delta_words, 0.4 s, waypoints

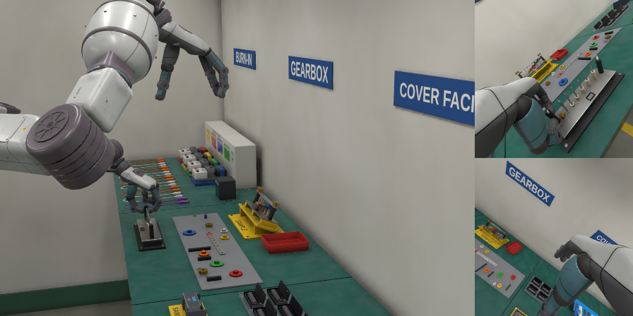R -115 152 1408, 0 100 0, 94 0 34, 119, tips 21 -14 152, 30 130 154, 6 130 155. L -331 638 1991, 9 100 -2, -99 9 14, 4, tips 25 -40 133, 27 -73 135, 9 -56 78. Base. Camera 691, -1 22 98, 100 2 0

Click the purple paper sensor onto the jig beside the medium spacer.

R up 1 tipaway 0 L right 3 up 49 away 1 tipaway 0 open 5t500502500i500494500m500501507 B500500500
